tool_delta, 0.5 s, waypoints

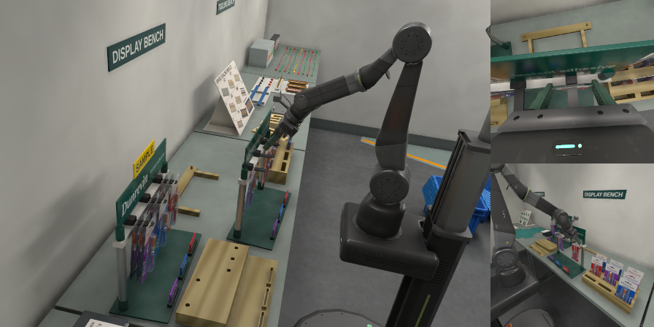R 153 636 1380, -51 85 14, 27 1 96, 75. Base. Camera 880, 5 47 88, 99 -10 0

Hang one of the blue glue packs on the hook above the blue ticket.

R499500500500501500516 B500500500
